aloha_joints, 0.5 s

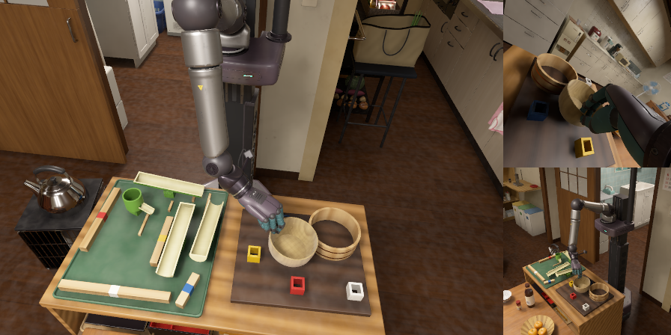R joints -3 70 9 92 -80 -39 19, 537 236 111, 11 25 -96, 31 91 27, 0, tips 15 40 124, 24 55 125, 6 55 125, -10 40 64, -21 39 58. Torso joints 874. Base. Camera 1071 245 853, -71 -10 -70, -18 98 4
[-0.049, 1.218, 0.154, 1.610, -1.394, -0.685, 0.332, 0.00, 0.015, 0.040, 0.124, 0.024, 0.055, 0.125, 0.006, 0.055, 0.125, -0.010, 0.040, 0.064, -0.021, 0.039, 0.058, 0.874, 0.000, 0.000, 0.000]

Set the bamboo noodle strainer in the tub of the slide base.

[-0.177, 1.010, 0.158, 1.663, -1.648, -0.712, 0.609, 0.00, 0.017, 0.056, 0.118, 0.022, 0.046, 0.122, 0.005, 0.044, 0.121, -0.010, 0.040, 0.058, -0.020, 0.039, 0.053, 0.874, 0.000, 0.000, 0.000]
